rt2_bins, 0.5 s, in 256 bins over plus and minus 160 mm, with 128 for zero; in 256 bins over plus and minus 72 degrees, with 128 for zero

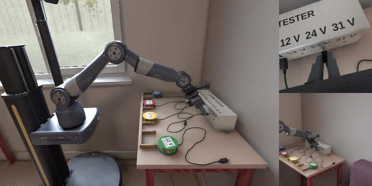R 793 -24 54, 56 -1 -83, -1 -100 1, 12. Base. Camera 491 -678 444, -5 92 -38, 100 3 -5

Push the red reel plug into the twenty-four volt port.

0 138 128 128 128 127 128 255 128 128 128
